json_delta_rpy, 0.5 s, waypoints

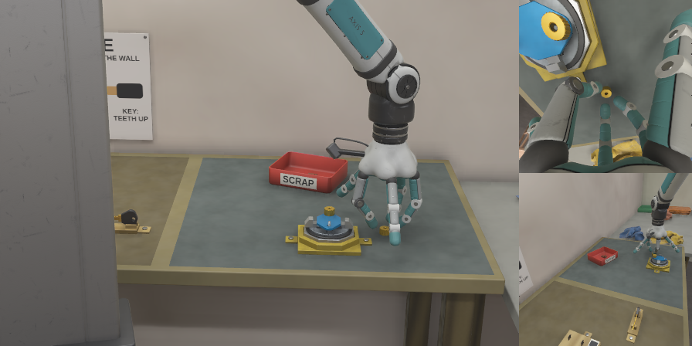R 228 -619 29, 0 0 -100, 10 -100 0, 28, tips 0 -22 147, 112 -36 130, 13 18 147, -13 18 146, -113 -36 129. Camera -1098 -96 647, 91 -20 -35, -21 -98 1

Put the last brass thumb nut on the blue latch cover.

{"arm": {"position": {"x": 0.6, "y": -2.0, "z": -13.9}, "rotation": {"roll": 0.2, "pitch": 0.1, "yaw": -0.3}, "grip": 0.17, "index": {"index_x": 1.9, "index_y": -0.5, "index_z": -2.1}, "middle": {"middle_x": 0.6, "middle_y": -0.1, "middle_z": 0.1}, "ring": {"ring_x": 0.0, "ring_y": 0.6, "ring_z": 0.1}, "little": {"little_x": -0.7, "little_y": -0.5, "little_z": -0.3}}}
